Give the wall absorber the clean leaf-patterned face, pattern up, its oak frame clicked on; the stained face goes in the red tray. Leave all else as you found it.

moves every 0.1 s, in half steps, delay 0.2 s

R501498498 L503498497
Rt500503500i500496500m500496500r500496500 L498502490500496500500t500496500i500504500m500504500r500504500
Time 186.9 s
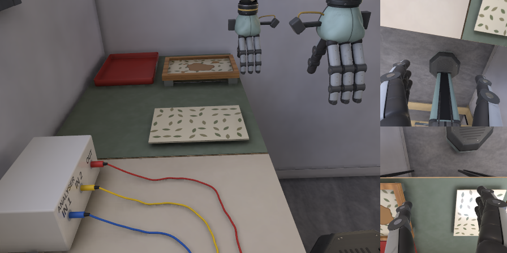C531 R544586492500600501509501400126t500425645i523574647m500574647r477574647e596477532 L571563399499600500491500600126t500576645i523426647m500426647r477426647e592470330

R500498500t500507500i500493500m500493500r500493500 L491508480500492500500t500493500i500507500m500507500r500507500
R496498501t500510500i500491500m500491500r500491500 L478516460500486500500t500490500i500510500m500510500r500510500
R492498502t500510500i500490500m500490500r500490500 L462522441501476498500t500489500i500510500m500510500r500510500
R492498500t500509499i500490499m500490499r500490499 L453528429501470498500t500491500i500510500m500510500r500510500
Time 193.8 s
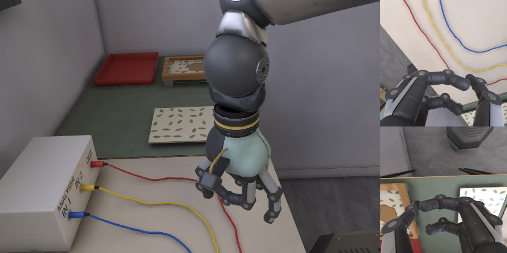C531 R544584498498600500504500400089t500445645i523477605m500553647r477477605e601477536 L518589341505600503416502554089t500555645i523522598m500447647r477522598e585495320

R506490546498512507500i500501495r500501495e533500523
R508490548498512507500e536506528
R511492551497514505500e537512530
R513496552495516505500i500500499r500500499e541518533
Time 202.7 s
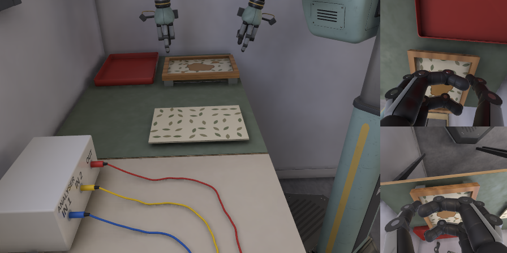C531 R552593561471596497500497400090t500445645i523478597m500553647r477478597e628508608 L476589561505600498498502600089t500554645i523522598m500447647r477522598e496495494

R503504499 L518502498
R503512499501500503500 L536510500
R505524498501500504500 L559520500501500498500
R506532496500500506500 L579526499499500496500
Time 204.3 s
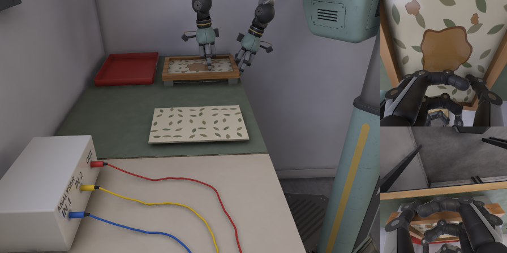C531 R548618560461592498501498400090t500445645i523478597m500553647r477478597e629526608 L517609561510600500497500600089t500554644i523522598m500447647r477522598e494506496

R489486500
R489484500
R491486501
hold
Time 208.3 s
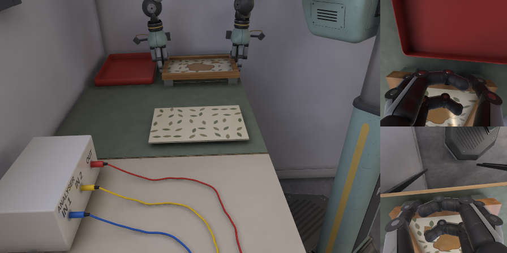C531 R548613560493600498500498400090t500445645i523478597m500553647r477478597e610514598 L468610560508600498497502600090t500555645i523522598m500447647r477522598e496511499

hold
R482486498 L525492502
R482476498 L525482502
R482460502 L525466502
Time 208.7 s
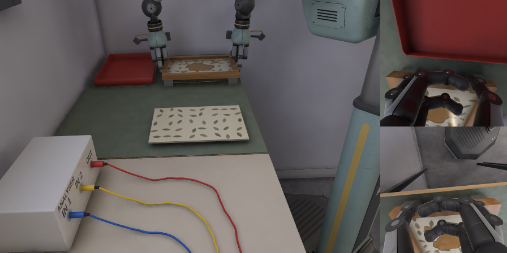C531 R548612560492600498501498400090t500445645i523478597m500553647r477478597e611513598 L468610560508600498497502600090t500555645i523522598m500447647r477522598e496511499

R482450508501498504500 L525456502501498496500
R478452526501490504500 L522460504501492496500
R474466544498484506500 L520474505499484496500
R469482568498476506500 L520490509499476496500
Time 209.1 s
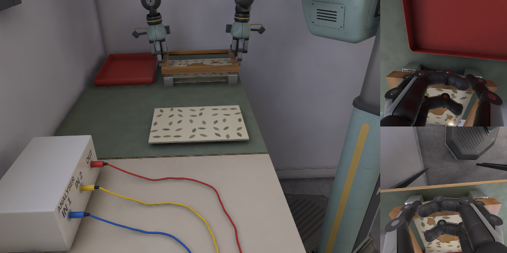C531 R547605563493600498504499400090t500445645i523478597m500553647r477478597e612509599 L468602560508600499494502600090t500555645i523522598m500447647r477522598e495506497

R467494580498472506500 L521502512499472496500
R462498582498470506500 L523506513499470496500
R460498581500468506500e490492492 L525506513501470496500
R459500579500468506500e483494488 L527506514503470497500
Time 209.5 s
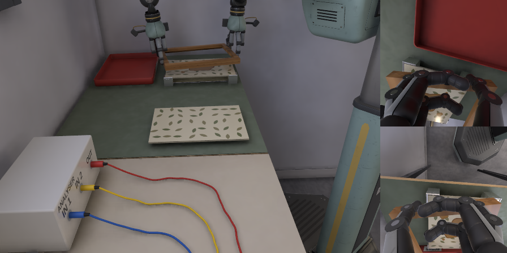C531 R544604580494600496524497403090t500445645i523478597m500553647r477478597e616507601 L467602561509600500473503596090t500555645i523522598m500447647r477522598e495508498

R459500574498470506500e474498482 L528508516501470496500
R455500573498470506500e464508476 L529506519501472496500
R457500565500472506500e459514473 L529504521503474497500
R465500545500478506500e460512471 L530504517503480497500
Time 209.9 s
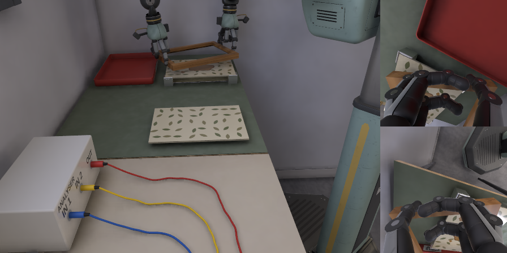C531 R538606599494600494546497411090t500445645i523478597m500553647r477478597e612506598 L468604562509600502451503587090t500555645i523522598m500447647r477522598e495510497

R471498522499486504500 L527502514503488499500
R480496503 L523498513503494499500
R486496491498498506500
hold
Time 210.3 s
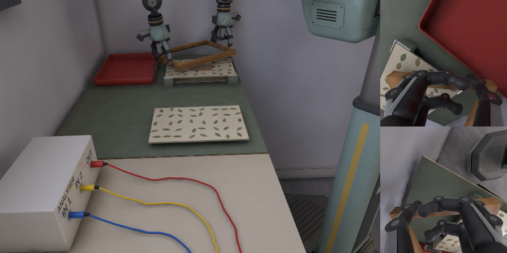C531 R535607608495600493556497417090t500446645i523478597m500553647r477478597e607507595 L469605563508600503441502581090t500555645i523522598m500448647r477522598e494512496

hold
hold
B502499505
B505498515
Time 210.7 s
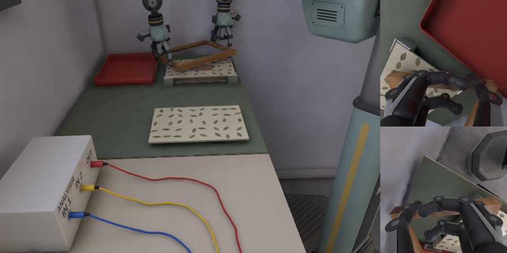C531 R535607608494600493556498418090t500446645i523478597m500553647r477478597e608507595 L469605563508600503441502581090t500555645i523522598m500448647r477522598e494512496

R487496484 B509497526
B513496536
B517495546
B519494554
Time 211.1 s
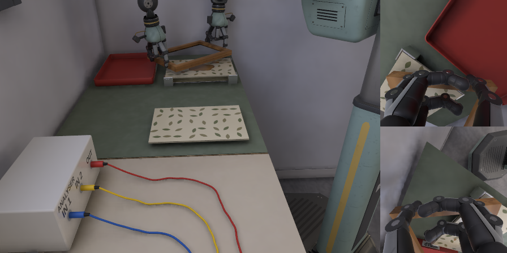C531 R524606605495600493562498422090t500446645i523478597m500553647r477478597e598507597 L462605555508600504435502576090t500555645i523522598m500448647r477522598e492512490

B522493562
B524493567
B526493574
B527493576
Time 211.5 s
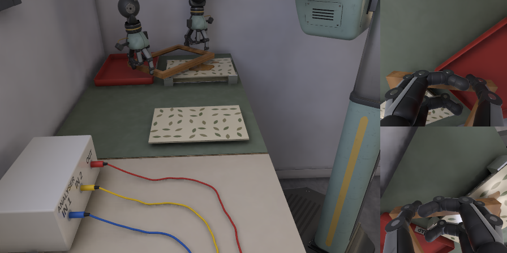C531 R498607593496600492576498435090t500446645i523478597m500553647r477478597e572507599 L447605533507600505422502563090t500555645i523522598m500448647r477522598e488512474

B527492576
B528492579
B527492577
B527492575
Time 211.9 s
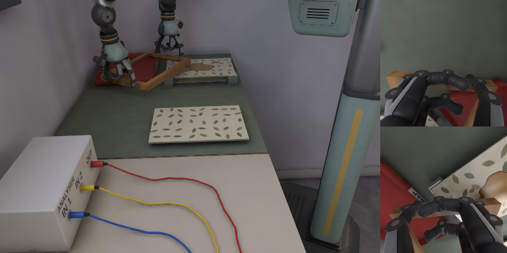C531 R469607570498600491589498454090t500446645i523478597m500553647r477478597e540507594 L433605500506600507410502543090t500555645i523522598m500448647r477522598e487512452

B525493569
B523494565
B520494559
B517494550
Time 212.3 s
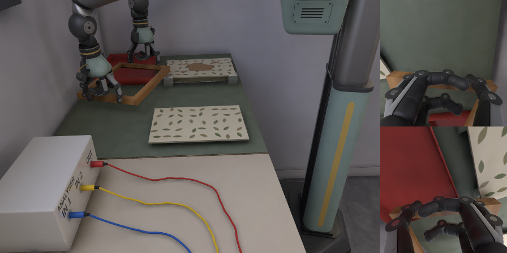C531 R448607544500600491597498475090t500446645i523478597m500553647r477478597e511507583 L428605468504600508403502523090t500555645i523522598m500448647r477522598e491512433

R504494482496500502500 B515495541
B511497530
B507498521
B503498511
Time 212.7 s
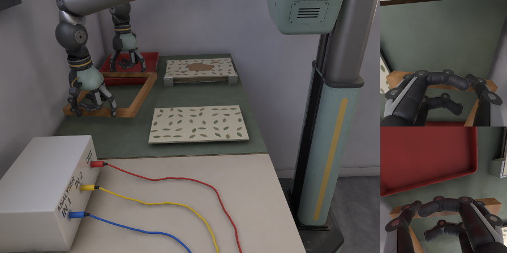C531 R438607527501600492599498487090t500446645i523478597m500553647r477478597e496507573 L428605448503600508401502510090t500555645i523522598m500448647r477522598e495512422

hold
R504494483
hold
hold
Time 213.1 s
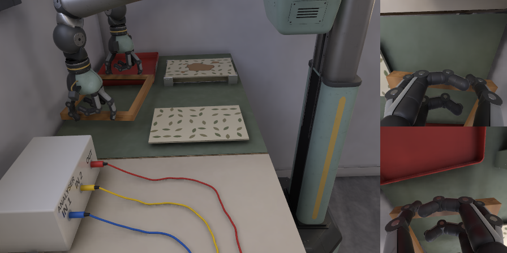C531 R437606524501600492599498489090t500446645i523478597m500553647r477478597e494507572 L429605446503600508400502508090t500555645i523522598m500448647r477522598e496512420

hold
hold
hold
R505508485 L504508526
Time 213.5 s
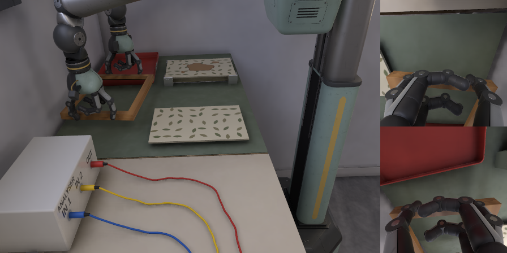C531 R437607524501600492599498489090t500446645i523478597m500553647r477478597e494507571 L428605446503600508400502508090t500555645i523522598m500448647r477522598e496512421

R504524488 L503522529
R504540488 L503538529
R503548486 L502548527
R502540484496502501500 L504542526
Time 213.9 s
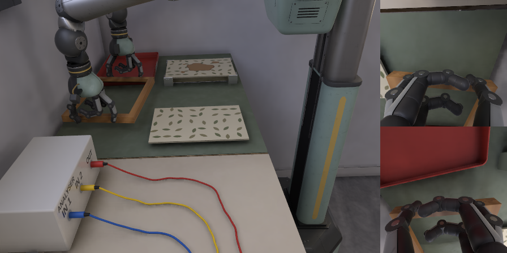C531 R437612525501600492599498489090t500446645i523478597m500553647r477478597e494510571 L428610447503600508400502508090t500555645i523522598m500447647r477522598e495515422

R504528483 L505528524503502501500
R505514485 L505514519
R505504490498500501500 L505504513500502500500
R504500500502500499500 L503500503498502501500
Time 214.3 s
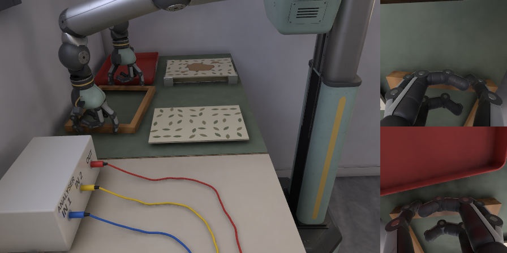C531 R437619526501600492599498489090t500446645i523478597m500554647r477478597e494515571 L428618447503600508400502509090t500555645i523522598m500447647r477522598e494519424

R505498509506500498500 L502500495494502500500
R505498513506502500500 L502498489
R505500513504502500500 L502498489496500500500
R504498509
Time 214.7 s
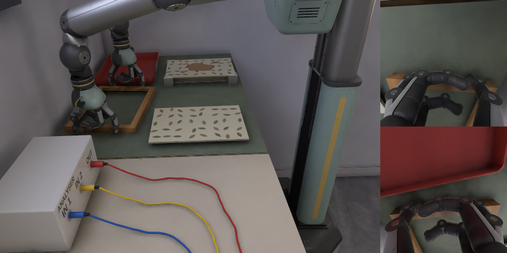C531 R437619527502600494599498489090t500446645i523478597m500553647r477478597e494515569 L428618446503600505401502510090t500555645i523522598m500447647r477522598e494519425

R504498505
hold
R503498501
R503492501 L503492501
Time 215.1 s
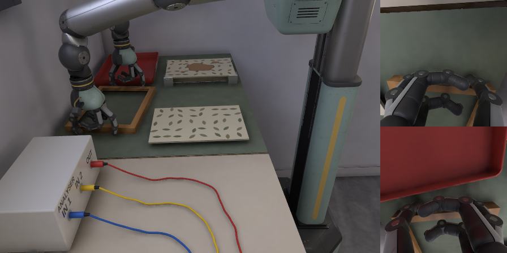C531 R437619528501600496599498488090t500446645i523478597m500553647r477478597e494515570 L428618445503600504400502510090t500555645i523522598m500447647r477522598e494519425

R503482501 L503482501
R509468501500502500500 L503468503500502500500
R517456500502504499500 L506454504500504500500
R535450497504512499500 L506448510500512500500
R552452491507520497500 L505452518500520500500
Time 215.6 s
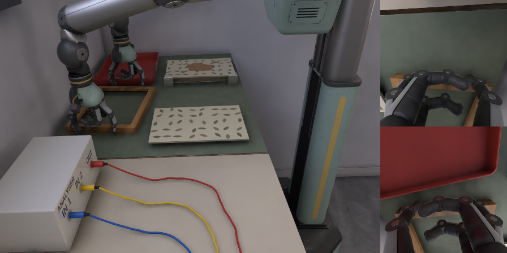C531 R438615528501600496599498487090t500446645i523478597m500553647r477478597e494510572 L427613445503600504401502511090t500555645i523522598m500447647r477522598e494515424

R568462487509524495500 L505460524500524500500
R575470484510528492500 L506468528500528500500
R578474481512530493500e502482489 L509474529500530500500
R577476477512532493500e504466477 L510478531500532500500
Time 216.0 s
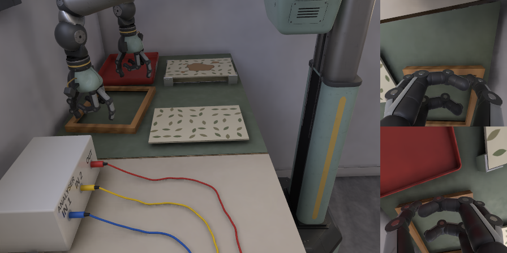C531 R450605526504600501596497472090t500446645i523478597m500553647r477478597e495505576 L428604449503600504403502526090t500555645i523522598m500447647r477522598e494509426

R574478474510532492500e506462470 L512478532502532499500
R570480475510530492500e506470470 L515478535502530499500
R570480475510530494500e506474466 L518478536500530500500
R567478474510530494500e508468460 L518478536500530500500
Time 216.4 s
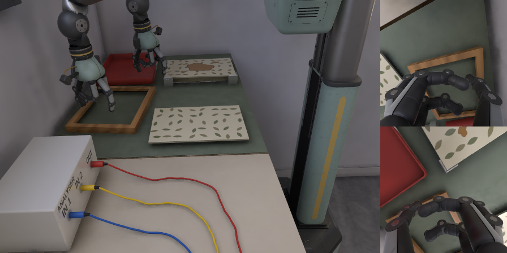C531 R466600520509599508586496449090t500446645i523478597m500553647r477478597e496497571 L430599455504600503412502548090t500555645i523522598m500447647r477522598e494505428

R563480474510530494500e507476463 L520478535500530500500
R558480473510530494500e505486468 L522478536500528500500
R545484478508524493500e505490473 L520484531500522500500
R531488486507516495500e506488476 L515488522500516500500
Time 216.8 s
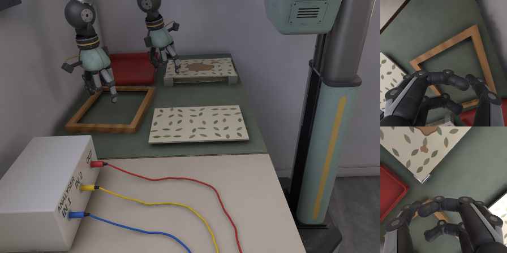C531 R480596514516598513572498431090t500446645i523478597m500553647r477478597e498491565 L433595463505600502426502567090t500555645i523522598m500447647r477522598e494501430

R519494493503508497500e503494486 L509492512500508500500
hold
hold
hold
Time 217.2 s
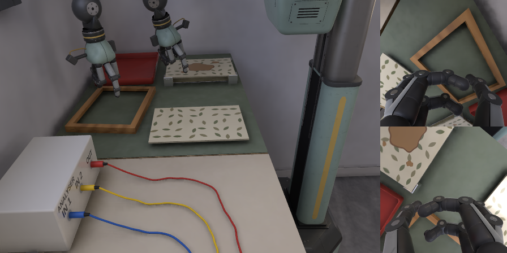C531 R486594511520597515564499423090t500446645i523478597m500553647r477478597e499489562 L435593467505600502433502574090t500555645i523522598m500447647r477522598e495499431

B499500497
B496502488
R503498503 L505498502500502500500 B493503475
B489505463
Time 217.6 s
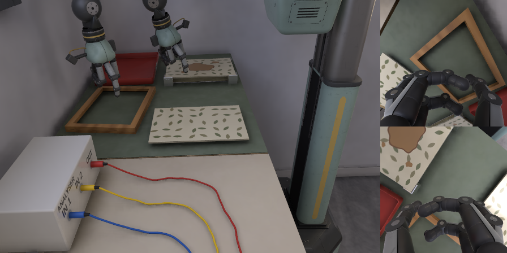C531 R486594512520597515564498423090t500446645i523478597m500553647r477478597e500489563 L435593468505600502433502574090t500555645i523522598m500447647r477522598e494499432

L506496504500500500500 B486506453
B484508444
B482509437
B480509431
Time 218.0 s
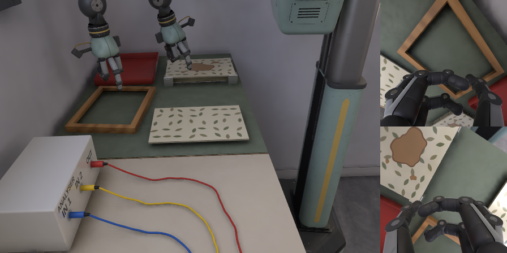C531 R492594523522597512554498416090t500446645i523478597m500553647r477478597e514489573 L437593486505600501444502583090t500555645i523522598m500447647r477522598e490499444

B479510427
L503498500 B478511425
B478511425
B478510425
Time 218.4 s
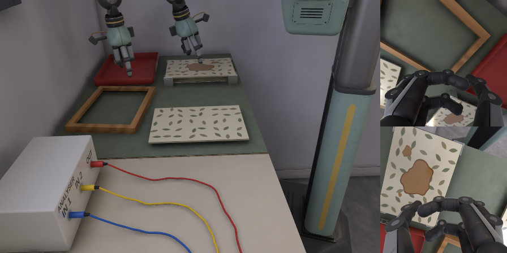C531 R506594540524597507534498406090t500446645i523478597m500553647r477478597e539489584 L444593516506600500463502593090t500555645i523522598m500447647r477522598e487499464

B480509432
B482508438
B485508445
B487507453
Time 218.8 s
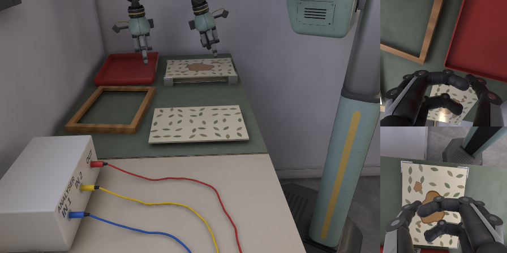C531 R524594554525597502513498401090t500446645i523478597m500553647r477478597e565489590 L458592544505600499484502599090t500555645i523522598m500447647r477522598e488499483

B490505464
B493503476
B497501489
hold
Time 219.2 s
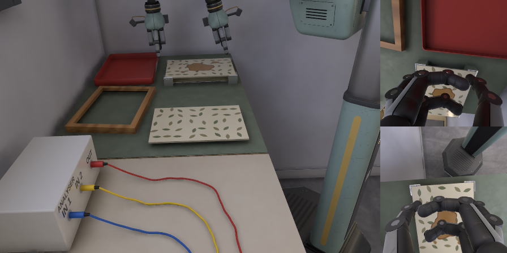C531 R536594560525597498500498400090t500446645i523478597m500553647r477478597e579489591 L469593559505600498497502600090t500555645i523522598m500447647r477522598e491499494

hold
hold
hold
hold
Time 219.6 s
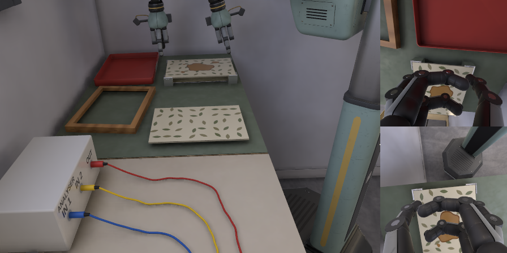C531 R536594561525597498499498400090t500446645i523478597m500553647r477478597e579489591 L469593560505600498498502600090t500555645i523522598m500447647r477522598e491499494

hold
hold
R512510499 L503510499
R523526499 L501526498
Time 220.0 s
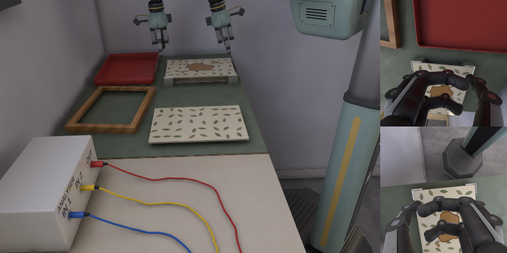C531 R537594561525597498499498400090t500446645i523478597m500553647r477478597e579489591 L470593560505600498498502600090t500555645i523522598m500447647r477522598e491499494

R535544498 L501544498499500502500
R545558497 L500558500
R540562497 L500564500
R526556498500500500500 L503556499
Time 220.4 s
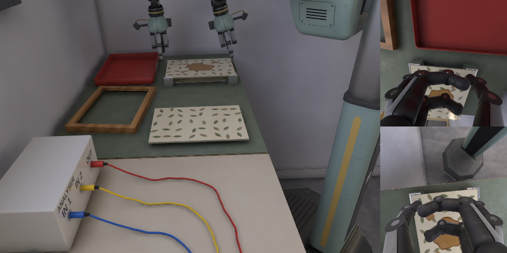C531 R542602561525597498499498400090t500446645i523478597m500553647r477478597e580495595 L469600560505600498498502600090t500555645i523522598m500447647r477522598e490505495

R510542499 L508542498
R495526497 L513526498500498500500
R486512497500500504500 L519512499501498498500
R482502499499500506500 L525502500500500496500
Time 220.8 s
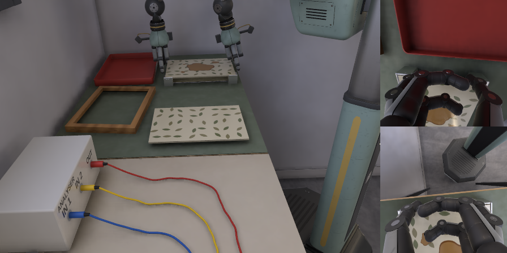C531 R546613560526597498499498400090t500446645i523478597m500553647r477478597e579502596 L470612560505600498498502600090t500555645i523522598m500447647r477522598e490511497

R482498499499500506500 L525496500500500496500
R479498500 L527498501
L528500504501502494500
hold
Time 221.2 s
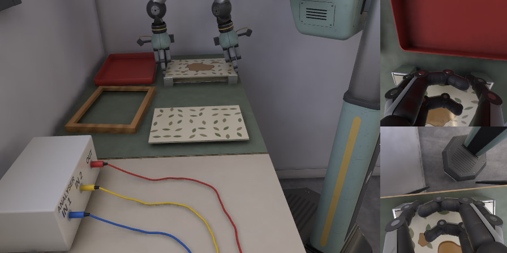C531 R544614560524597498500498400090t500446645i523478597m500553647r477478597e579502596 L471612560505600498496502600090t500555645i523522598m500447647r477522598e490511496

hold
R479488500 L528492504
R479478500 L527482501
R480462503502498505500e500472491 L527468501500498496500
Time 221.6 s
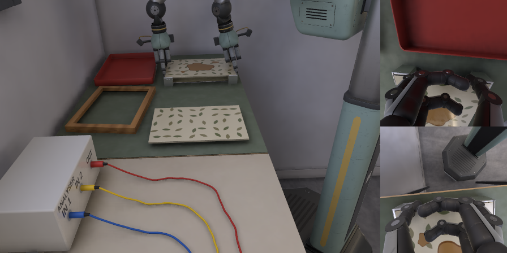C531 R544614560524597498500498400090t500446645i523478597m500553647r477478597e579502596 L471612560506600498497502600090t500555645i523522598m500447647r477522598e490511496

R478452506502496505500e504464493 L526462498500496496500
R475458516499488506500e504468493 L524466490499488497500
R470472529499480506500 L522478485499480497500
R466480538500474504500 L521490482500474496500
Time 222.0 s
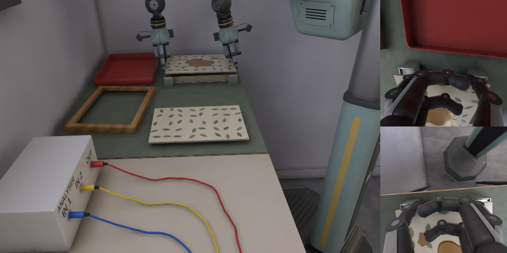C531 R544608562524597499503499400090t500445645i523478597m500553647r477478597e580496596 L471605559506600499493502600090t500555645i523522598m500447647r477522598e489507492

R463486544500470504500 L522496480500470496500
R460490544499468506500 L526498478500468496500
R459490542499468506500 L527496480500468496500
R458490541500468504500 L530496482500468496500
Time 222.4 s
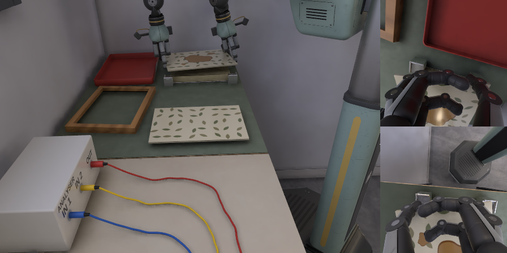C531 R541606571524597504524498403090t500445645i523478597m500553647r477478597e581493594 L470604553506600500472502596090t500555645i523522598m500447647r477522598e485507485

R455490537500468504500 L531496485502468496500
R452490533499468506500 L532496488502468496500
R451490532497466505500e488512489 L533496489502468496500
R451490528497468505500e486522492 L536496492502470496500
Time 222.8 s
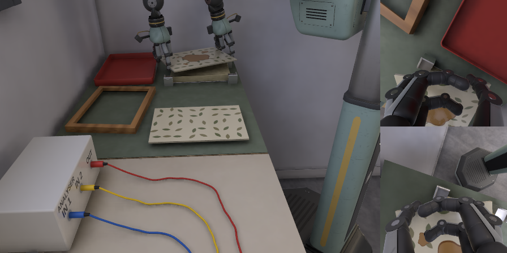C531 R535605582522597510547498412090t500445645i523478597m500553647r477478597e579491591 L471603547506600502449502586089t500555645i523522598m500448647r477522598e483508477

R452492526497468505500e483520489 L537494495502470496500e500494487
R452492522498470504500e483516482 L537492499502470496500e500484491
R452492517498472504500e481518481 L534492500504472497500e501492494
R459492508497478505500e485516485 L529494505504480497500
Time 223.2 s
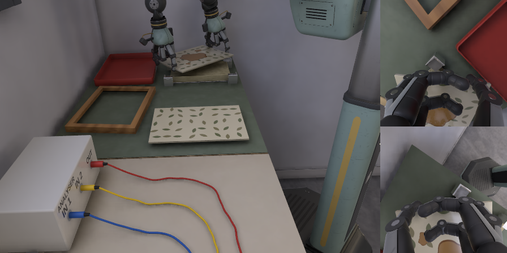C531 R528605592519597514567497426090t500445645i523478597m500553647r477478597e577494591 L474603542506600503430502571089t500555645i523522598m500448647r477522598e482507471

R470494497497486505500e488514489 L525494509503486499500
R481496490498492504500e490512490 L522494514
hold
hold
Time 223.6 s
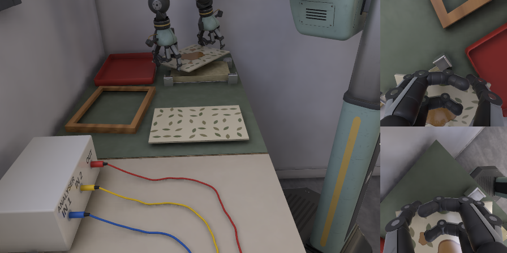C531 R522604597516597517577498437090t500446645i523478597m500553647r477478597e576496590 L477603540505600504420502560089t500555645i523522598m500448647r477522598e481507468

hold
L517492516504502497500 B502500503
B509498514
L514494517 B519497528
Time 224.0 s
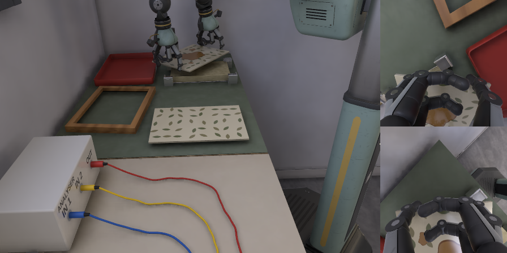C531 R522604597516597517578498437090t500446645i523478597m500553647r477478597e576497590 L477603540505600504420502560089t500555645i523522598m500448647r477522598e481507468

B529496542
B537495553
L509498520 B542495562
B546495569
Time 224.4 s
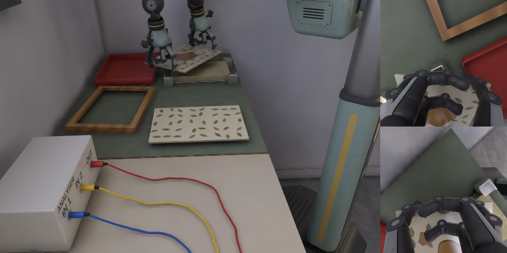C531 R506604594514597519584498445090t500446645i523478597m500553647r477478597e556497593 L467603533505600504414502552089t500555645i523522598m500448647r477522598e477507461

B547495571
B546495569
B542495563
B537495555
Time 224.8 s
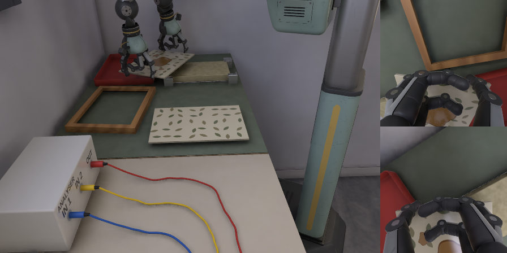C531 R472604583511597521593498463090t500446645i523478597m500553647r477478597e521497592 L446603515504600505406502533089t500555645i523522598m500448647r477522598e471507446

B529496544
B520498530
B510499515
hold
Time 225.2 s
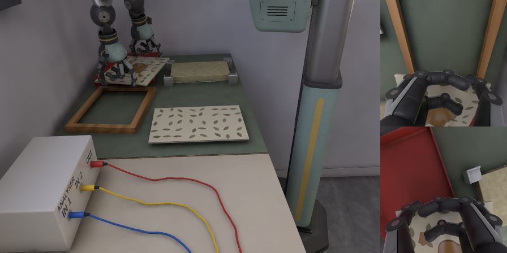C531 R449605571507597523598498478090t500446645i523478597m500553647r477478597e499496588 L433604499503600506402502518089t500555645i523522598m500448647r477522598e470507435

hold
hold
hold
hold
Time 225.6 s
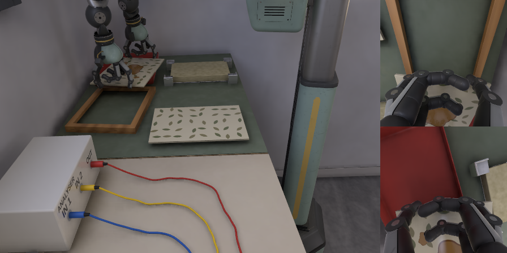C531 R448604569506597523598498480090t500446645i523478597m500553647r477478597e498496588 L433603497503600506401502516089t500555645i523522598m500448647r477522598e470507435

hold
hold
hold
R496494491 L506492534504500499500
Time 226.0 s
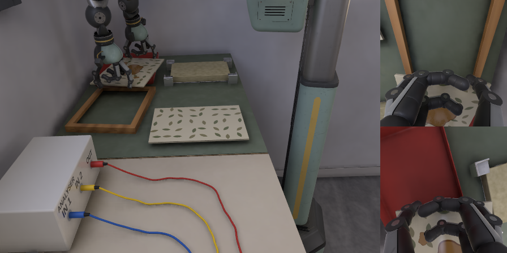C531 R447604569507597523598498480090t500446645i523478597m500553647r477478597e498497587 L433603497503600506401502516089t500555645i523522598m500448647r477522598e470507435

R487494506496496501500 L502494549504498499500
R476496529496492501500 L500494570503494501500
R467496547497490502500e499520520 L498494589503492501500
R465496558497490502500 L497494599503490501500
